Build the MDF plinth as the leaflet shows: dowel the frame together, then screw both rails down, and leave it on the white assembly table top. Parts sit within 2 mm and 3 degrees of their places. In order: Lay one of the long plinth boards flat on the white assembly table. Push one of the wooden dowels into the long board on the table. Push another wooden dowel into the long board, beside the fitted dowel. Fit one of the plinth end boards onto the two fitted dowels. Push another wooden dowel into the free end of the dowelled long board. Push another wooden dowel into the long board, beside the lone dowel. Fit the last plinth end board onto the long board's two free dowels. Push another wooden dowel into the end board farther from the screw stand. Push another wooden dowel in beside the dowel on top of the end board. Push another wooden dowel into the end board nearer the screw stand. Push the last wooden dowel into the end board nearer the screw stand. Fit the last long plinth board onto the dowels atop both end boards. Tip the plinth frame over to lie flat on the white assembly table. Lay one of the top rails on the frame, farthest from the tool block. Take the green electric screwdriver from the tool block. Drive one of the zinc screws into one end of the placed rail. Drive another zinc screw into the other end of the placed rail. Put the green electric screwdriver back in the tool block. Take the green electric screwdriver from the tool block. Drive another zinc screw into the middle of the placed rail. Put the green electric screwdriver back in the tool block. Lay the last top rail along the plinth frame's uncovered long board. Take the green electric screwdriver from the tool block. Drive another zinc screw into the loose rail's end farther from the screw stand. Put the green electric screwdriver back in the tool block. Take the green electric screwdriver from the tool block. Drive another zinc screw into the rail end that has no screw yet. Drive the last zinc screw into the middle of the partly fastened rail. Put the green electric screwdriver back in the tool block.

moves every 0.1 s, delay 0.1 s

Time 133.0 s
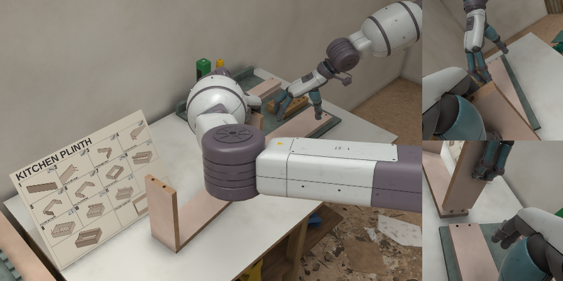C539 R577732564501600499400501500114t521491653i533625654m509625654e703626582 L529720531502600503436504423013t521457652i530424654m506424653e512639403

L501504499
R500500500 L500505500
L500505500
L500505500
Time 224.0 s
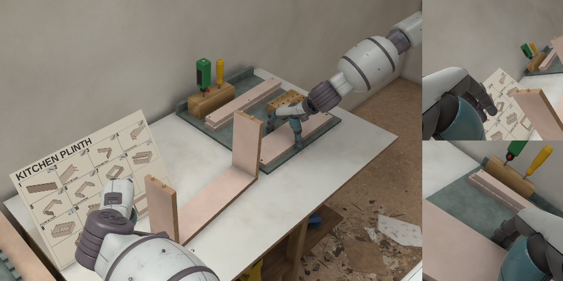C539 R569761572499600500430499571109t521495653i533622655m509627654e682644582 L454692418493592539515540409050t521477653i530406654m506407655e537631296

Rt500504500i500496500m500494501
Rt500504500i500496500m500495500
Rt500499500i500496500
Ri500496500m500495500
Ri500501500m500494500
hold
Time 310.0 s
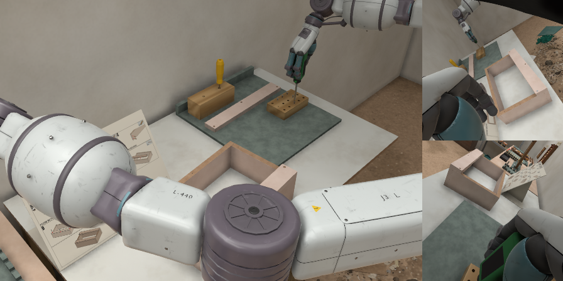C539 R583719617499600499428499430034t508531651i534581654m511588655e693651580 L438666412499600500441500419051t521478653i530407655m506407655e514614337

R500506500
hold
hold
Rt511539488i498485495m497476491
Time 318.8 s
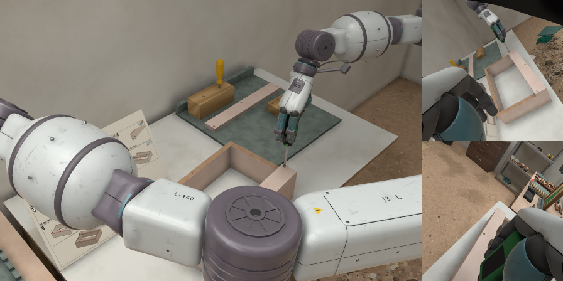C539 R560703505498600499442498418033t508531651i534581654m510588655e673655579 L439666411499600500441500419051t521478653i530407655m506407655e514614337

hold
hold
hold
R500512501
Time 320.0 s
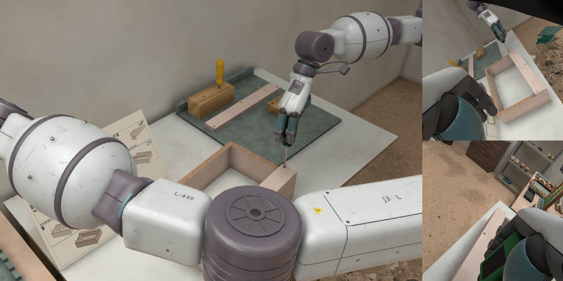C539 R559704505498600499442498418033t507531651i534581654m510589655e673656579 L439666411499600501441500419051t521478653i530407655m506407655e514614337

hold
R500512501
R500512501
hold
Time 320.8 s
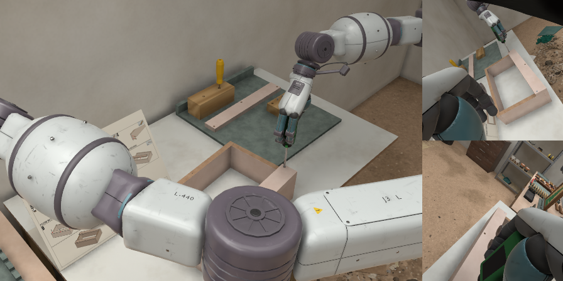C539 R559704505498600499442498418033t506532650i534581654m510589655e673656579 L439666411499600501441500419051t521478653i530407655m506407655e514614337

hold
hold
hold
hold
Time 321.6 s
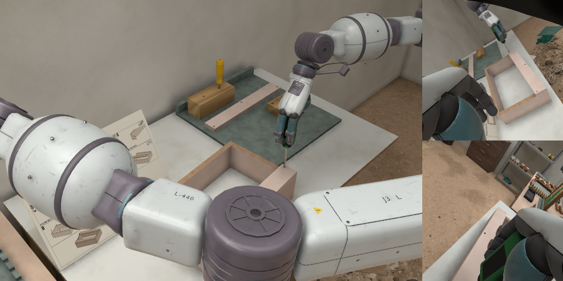C539 R559705505498600499442498418033t506532650i534581654m510589655e673656579 L439666411499600501441500419051t521478653i530407655m506407655e514614337

hold
hold
R501513502
hold
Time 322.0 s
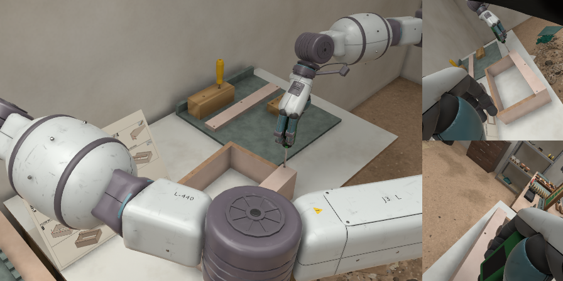C539 R559705505498600499442498418033t506532650i534581654m510589655e673656579 L439666411499600501441500419051t521478653i530407655m506407655e514614337

hold
R500512501
hold
hold
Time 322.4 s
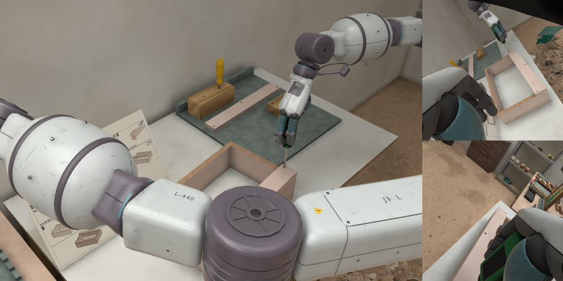C539 R559705505498600499443498418033t505532650i534580653m511589655e673656579 L439666411499600501441500419051t521478653i530407655m506407655e514614337

hold
R501504501
R500495500
R499483500499503500500
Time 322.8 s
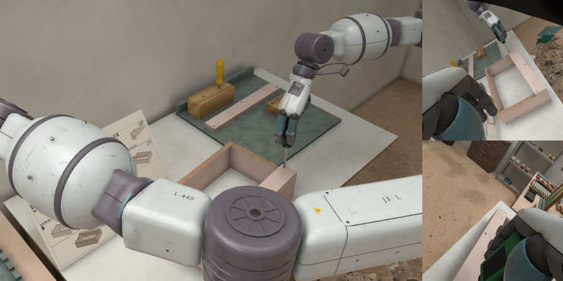C539 R560705505498600499443498418033t506532650i534581654m510589655e673656579 L439666411499600500441500419051t521478653i530407655m506407655e514614337

R498472501499504500500
R496464506499509500500t508541486i497481494m499478492
R492463512499515500500t505541485
R487467522500518500500e504482504
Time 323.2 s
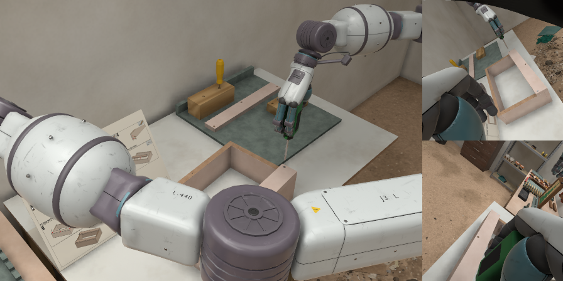C539 R558694506498600498437498423035t515530652i534584654m509587655e673653580 L438665411499600501441500419051t521478653i530407655m506407655e514614337

R482474530500519500500t505541485i498481494e503484503
R477481536499519500500e501488502
R475487538499519500500t505540486e498492501
R474490540500519500500e496494501
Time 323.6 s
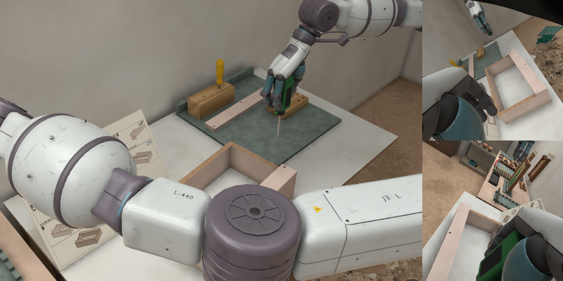C539 R551682518498600498418497443035t512530652i534583654m510587655e674646581 L438665411499600501441500419051t521478653i530407655m506407655e514614337

R474492540500518500500e494496500
R475496539500518500500t506540486i498483494e493497500
R475497537500518500500e493497500
R477500535500518500500
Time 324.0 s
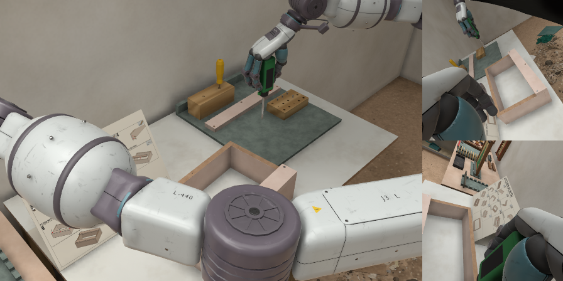C539 R540678536498600497405497468034t509531651i534582654m511588656e672644581 L438666411499600500441500419051t521478653i530407655m506407655e514614337

R478501533500519500500
R479503531500519500500
R480504529500518499500t508539487i497485495
R481505527500518499500
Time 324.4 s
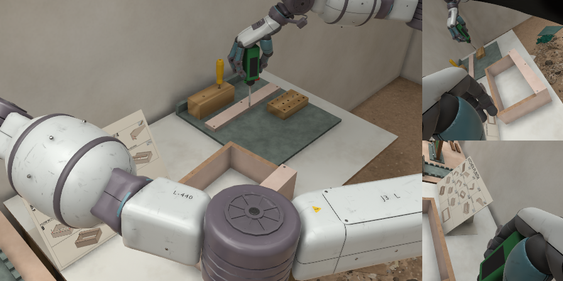C539 R531679551498600496400498496033t507531651i535581654m511589656e667644581 L438666411499600500441500419051t521478653i530407655m506407655e514614337

R481507527500519500500
R481508527501519500500e486500497
R482508528501518499500e483499497
R481508529501518499500e482500496
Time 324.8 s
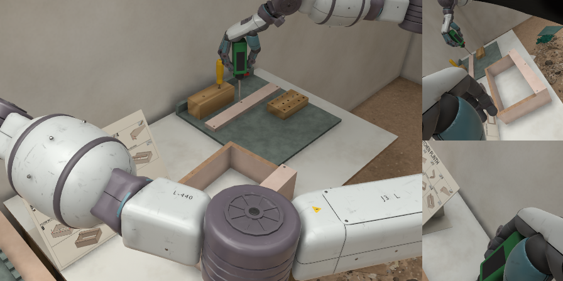C539 R522682564499600495403500524033t506532651i534581654m511589656e661644580 L438666411499600500441500419051t521478653i530407655m506407655e514614337

R480510530501518500500
R479509533502519500500
R478510534502519499500
R477511536502518500500t508538487
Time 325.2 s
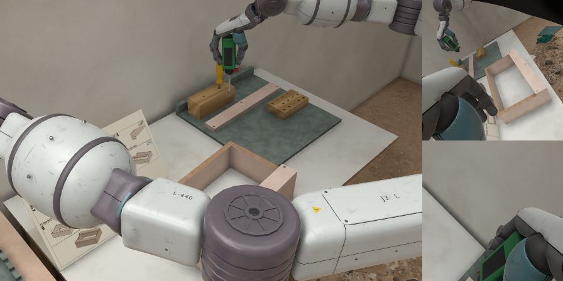C539 R514685578498600496414501550033t506532651i534581654m511589656e652645578 L438666411499600500441500419051t521478653i530407655m506407655e514614337

R476512537503518500500
R476513539503518500500e468499487
R475513539503518500500e465498485
R475514540504519501500e463500482
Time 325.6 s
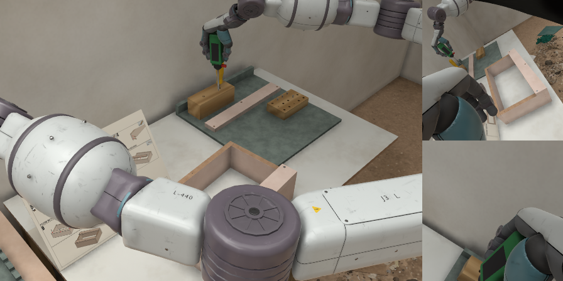C539 R504691595498600498431501572032t504532650i534581653m511589656e639646573 L438666411499600500441500419051t521478653i530407655m506407655e514614337

R476520538504519500500e460502479
R478522535503518501500e460502477
R482525528503516501500
R489524516503509501500
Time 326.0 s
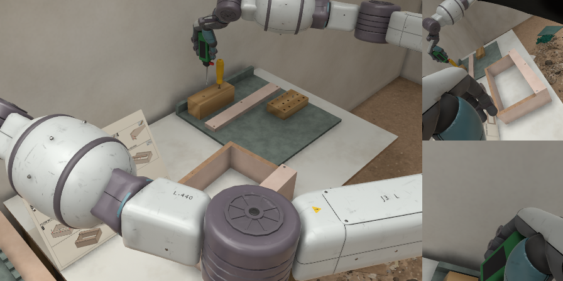C539 R494698612498600501453498588032t504532650i534581653m511589656e622646565 L438666411499600500441500419051t521478653i530407655m506407655e514614337

R496521505502503500500
R501511501
R500502499
hold
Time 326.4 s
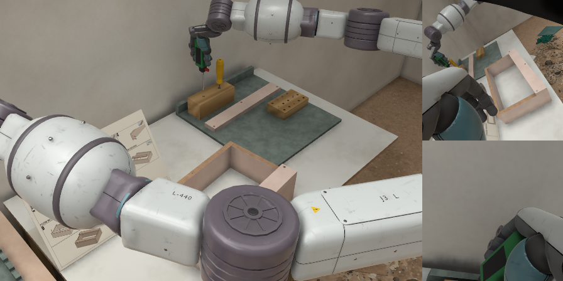C539 R491707617498600502461497592032t504532650i534581653m511589656e615649560 L438666411499600500441500419051t521478653i530407655m506407655e514614337

R500501499
Rt511537489m497475491
hold
R501502500501499500500
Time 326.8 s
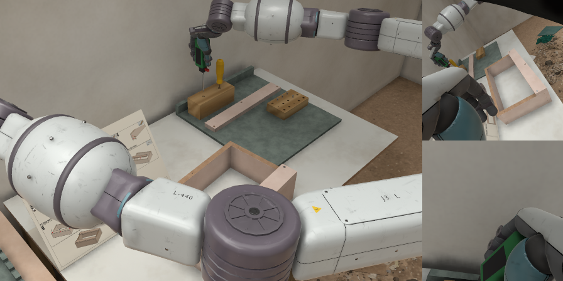C539 R491707617497600503461496592032t504532650i534581653m511589656e615649560 L438666411499600500441500419051t521478653i530407655m506407655e514614337

R502509500503498500500
R502514499504497500500
R501514499503497500500
R501512500
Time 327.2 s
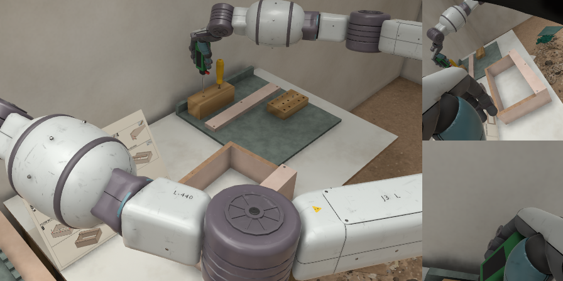C539 R492711617497600506458493591033t504532650i534581653m510589656e617651560 L438666411499600500441500419051t521478653i530407655m506407655e514614337

R501511501
R501516500
R500524500
R500528500e497510495
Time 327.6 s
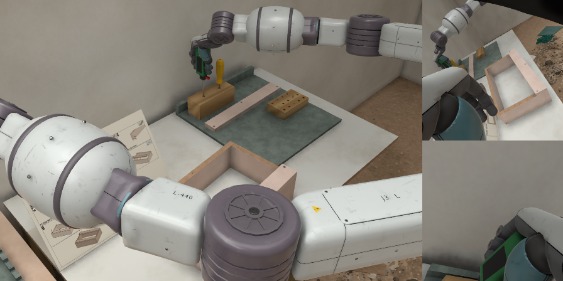C539 R492717617497600507457492590033t504532650i534581653m510589656e617654559 L438666411499600500441500419051t521478653i530407655m506407655e514614337

R499526500501500501500e498508496
R500520500
R501513500
R501506501
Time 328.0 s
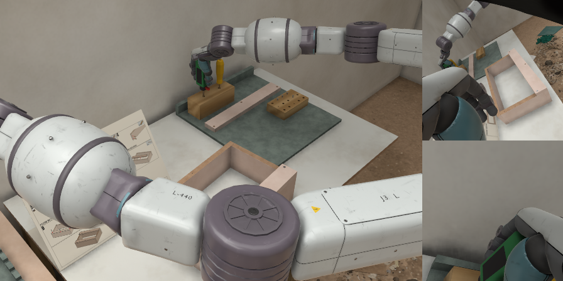C539 R492728617497600507457492590033t504532650i533580653m510589656e616658557 L438666412499600500441500419051t521478653i530407655m506407655e514614337

hold
hold
hold
hold
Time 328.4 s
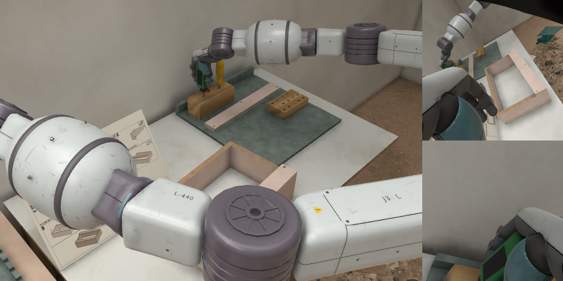C539 R492729617497600508457492590033t504532650i533580653m510589656e615659556 L439666411499600500441500419051t521478653i530407655m506407655e514614337

Rt506524494i499492497m499485495
Rt501504500i500499500m500497500
R500501500t500499500i500501500m500501500
hold
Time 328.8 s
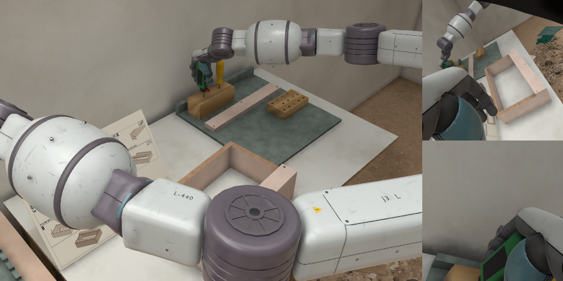C539 R492729617497600508457492590033t503531650i534581653m511589656e615659556 L438666411499600500441500419051t521478653i530407655m506407655e514614337

R500500500t501500500i500501500
Rt501500500i500501500m500501500
R500498500t501497500i500504500m500504500
Rt509492501i500509500m499507499
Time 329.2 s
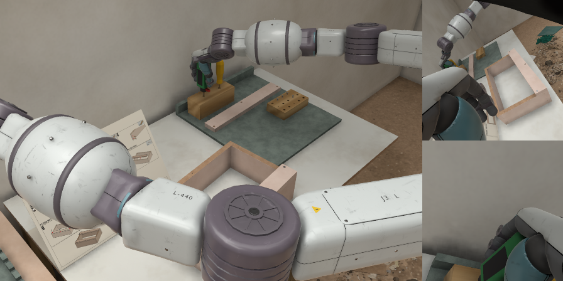C539 R492729617497600508457492590037t503529650i534582654m511591656e616659557 L438666411499600500441500419051t521478653i530407655m506407655e514614337

R500498500t515488503i500512501m498508499
Rt514489502i500514501m499508499
R500499500t509491502i500512501m499507500
R500498500t505495500m500504499
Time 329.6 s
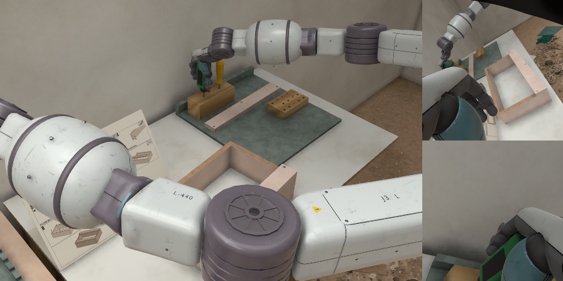C539 R492729617497600508457491590058t516519653i534595654m509600655e616659557 L438666411499600500441500419051t521478653i530407655m506407655e514614337

R500491500m500501500
R500482500t502499500
R500471500m500499500
R500463499
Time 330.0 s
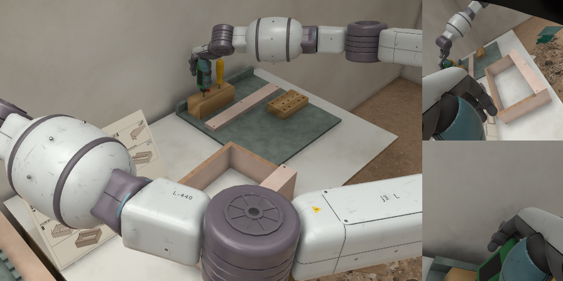C539 R492725617497600508457491590068t521514653i534602655m509603655e617657558 L438666411499600500441500419051t521478653i530407655m506407655e514614337

R500456499e503479509
R500453500500499499500e503476509
R500456500499496499500
R501465500498493499500
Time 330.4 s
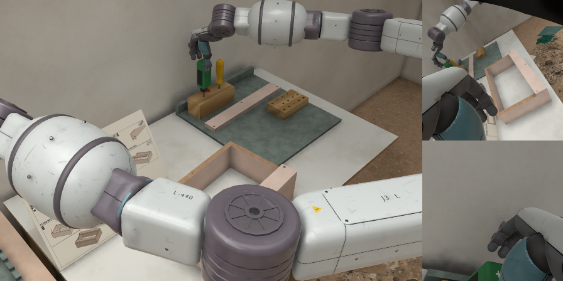C539 R492706617497600509457491590069t521513653i534602655m509602654e619649562 L438666411499600500441500419051t521478653i530407655m506407655e514614337

R504478502497489498500
R507491504496486498500
R505503504496485498500
R502508504497487499500
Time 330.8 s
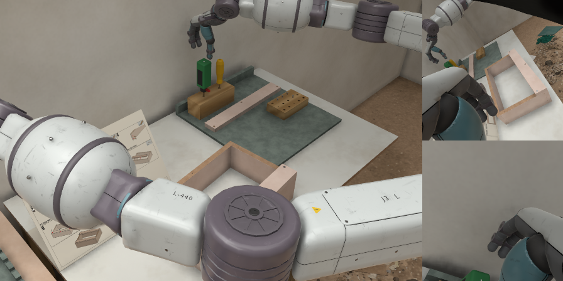C539 R494696617498600504443496582069t521513653i534602655m509602654e623645565 L438666411499600500441500419051t521478653i530407655m506407655e514614337

R498509501498490499500
R497508500499493499500
hold
R500501501
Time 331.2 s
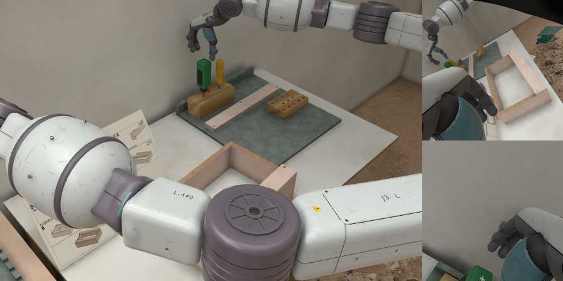C539 R494699618500600501431499572069t521513653i534602655m509602654e623646565 L438666412499600500441500419051t521478653i530407655m506407655e514614337

hold
hold
R502510500499496501500t500502500i500499500m500498500
R503520499499492501500t500505500i500495500m500495500
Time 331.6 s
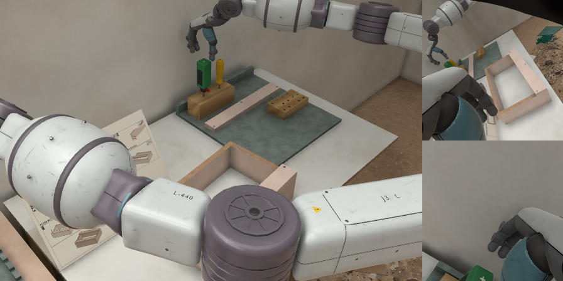C539 R494699618500600501430499572069t521513653i534602655m509602654e623646565 L438666411499600500441500419051t521478653i530407655m506407655e514614337

R503529500t501510499m500495499e505511500
R501531500t500501500i500499500m500499500e501510498
R500531500t500501500i500499500m500499500
R500533499
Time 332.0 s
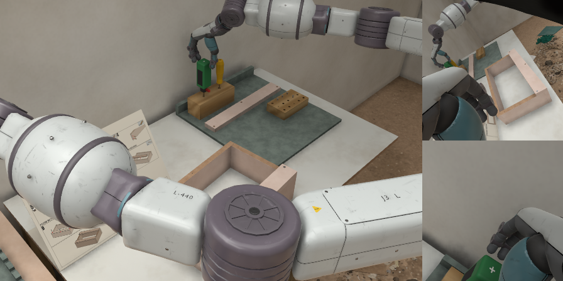C539 R495710618499600500425499567057t522520653i534598655m509598654e625651565 L438666412499600500441500419051t521478653i530407655m506407655e514614337

R500532499
R499529500
R500525500
R500518500
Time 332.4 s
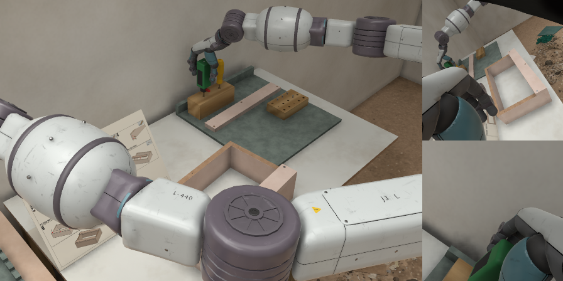C539 R495724618499600500425499567059t521518653i534598655m509598654e623657562 L438666411499600500441500419051t521478653i530407655m506407655e514614337

R501508500
hold
R500500500
hold
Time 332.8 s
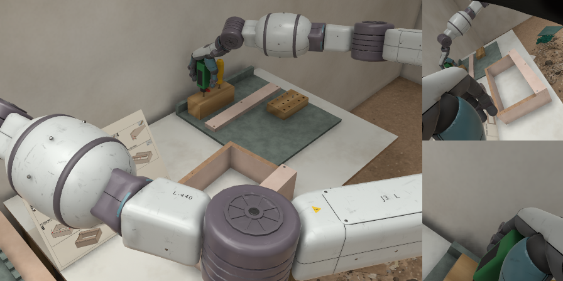C539 R495729617499600500426499567059t521518653i534598655m509598654e622659561 L438666411499600500441500419051t521478653i530407655m506407655e514614337

Rt500501500i500498500m500499500
Rt500504500i500495500m500495500
Ri500495500
Rt500504500i500494500m500495500
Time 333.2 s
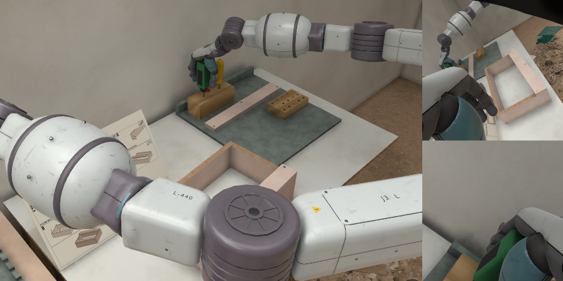C539 R495729617499600500426499567054t521520653i534595655m509595654e622659561 L438666411499600500441500419051t521478653i530407655m506407655e514614337

Rt500504500i500494500m500495500
Ri500494500m500495500
Rt500504500i500494500m500495500
Rt500504500i500499499m500495500
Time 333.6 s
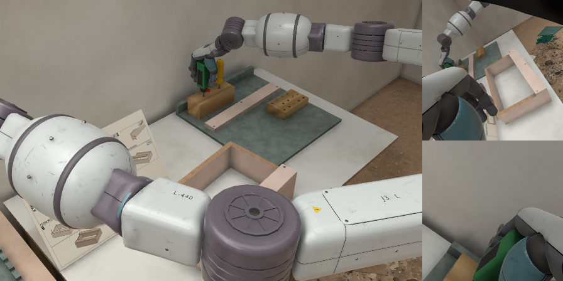C539 R495729618499600500426499567044t522524653i534589655m509589654e622659561 L438666411499600500441500419051t521478653i530407655m506407655e514614337

Rt500504500m500501500
Rt500504500m500501500
Rt500506499i499496500m500496499
Rt501521495i499487498m499487496
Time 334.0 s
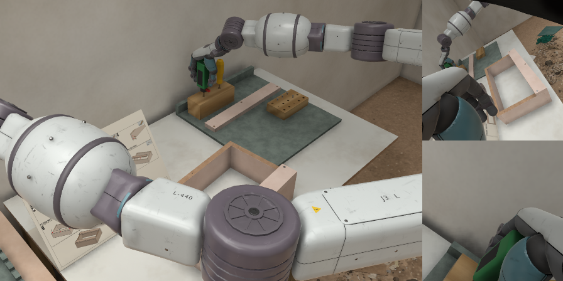C539 R495729617499600500426499567040t522528653i534589654m509589654e622659561 L438666411499600500441500419051t521478653i530407655m506407655e514614337

Rt503535489i498479495m499480493
Rt504539486i498478494m499479492
Rt504540485i497477493m499478492
hold
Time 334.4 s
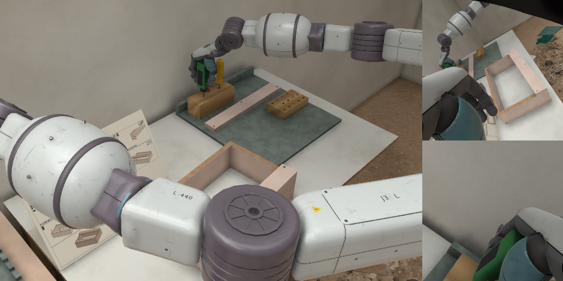C539 R494729618499600500426499567036t522530653i534586655m509586654e622659561 L438666411499600500441500419051t521478653i530407655m506407655e514614337

hold
hold
hold
hold
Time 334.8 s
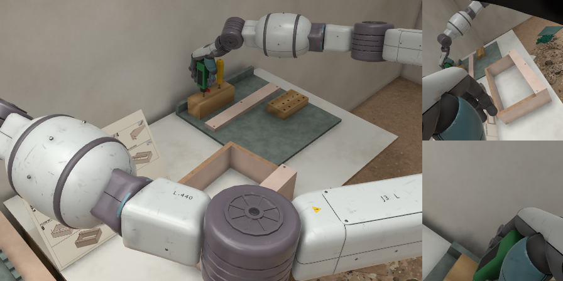C539 R494729618499600500426499567035t522530653i533586655m509586654e622659561 L438666411499600500441500419051t521478653i530407655m506407655e514614337

hold
hold
R501499500
hold
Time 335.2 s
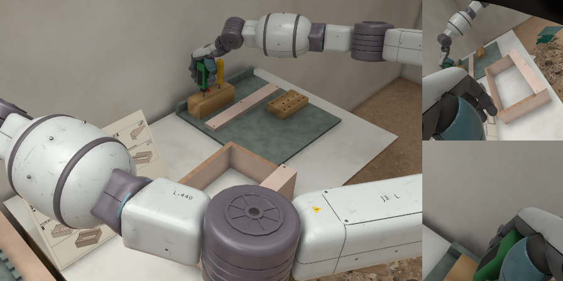C539 R495729618499600500426499567035t522530653i533586655m509586654e622659561 L438666411499600500441500419051t521478653i530407655m506407655e514614337

hold
hold
R500492500
R500483500
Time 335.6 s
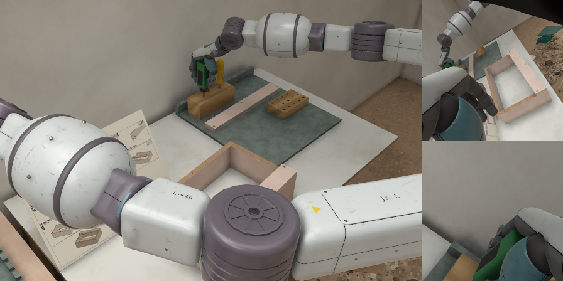C539 R495729618499600500426499567035t522530653i533586655m509586654e622659561 L438666411499600500441500419051t521478653i530407655m506407655e514614337

R500471500
R501465500e504483508
R500461499e504481508
R503461499e507483509
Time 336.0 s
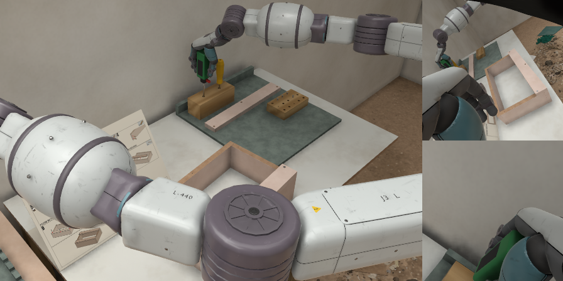C539 R495716618499600500426499567035t522530653i533586655m509586654e624655563 L438666411499600500441500419051t521478653i530407655m506407655e514614337

R517466498e522488516
R532473496e539493523
R545482495e550497525
R552490495499500499500e554499523
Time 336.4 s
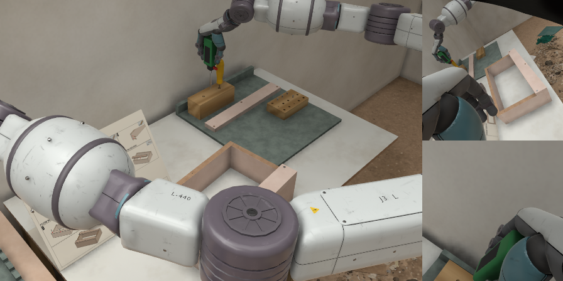C539 R504703616499600501426499567035t522530653i533586655m509586654e634649570 L438666411500600500441500419051t521478653i530407655m506407655e514614337

R554494497499501498500e554498519
R552497498e552497516
R551498502499501498500e550496513
R552500508499502498500e548496510
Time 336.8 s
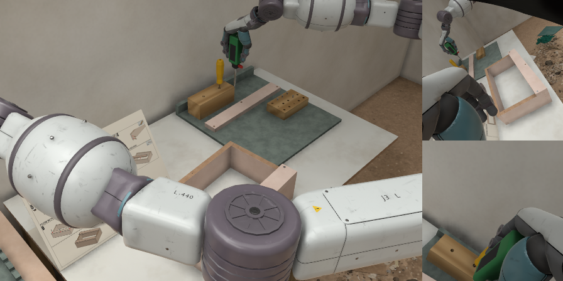C539 R527701614500600501426499568035t522530653i533586655m509586654e658648578 L438666412499600500441500419051t521478653i530407655m506407655e514614337

R551501514499503499500e546495507
R551503518e545493505
R551505518498502500500e546493504
R550508516498503501500e546494502
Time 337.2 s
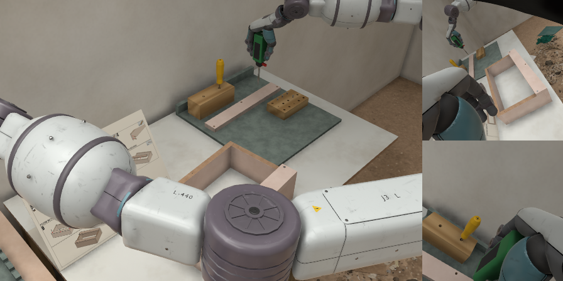C539 R549702620501600501429500570035t522530653i533586655m509586654e679646581 L438666411499600501441500419051t521478653i530407655m506407655e514614337

R543514511e540496500
R533518508
R519522504
R507519502
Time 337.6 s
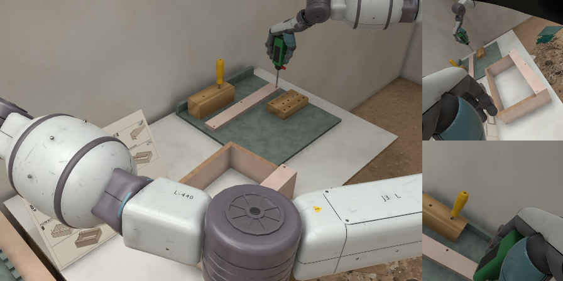C539 R566709624500600499430501572035t522530653i533586655m509586654e696645581 L439666411499600500441500419051t521478653i530407655m506407655e514614337

R500510501
hold
hold
hold
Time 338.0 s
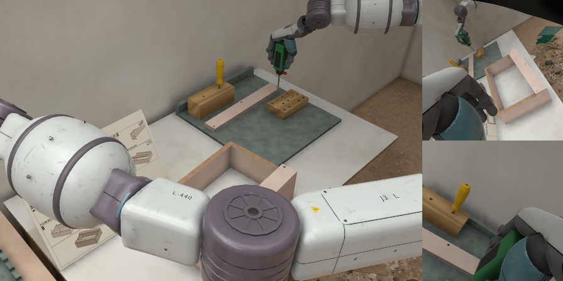C539 R566713625500600499430501572035t522530653i533586655m509586654e697646581 L438666412499600500441500419051t521478653i530407655m506407655e514614337

hold
hold
R501506498
R502513496
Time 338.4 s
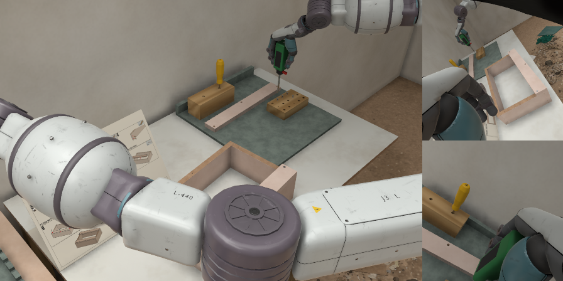C539 R567713625500600499430501572035t522530653i533586655m509586654e697646581 L438666411499600500441500419051t521478653i530407655m506407655e514614337

R502513497
R501507499t503540485
R501505500
R501505500
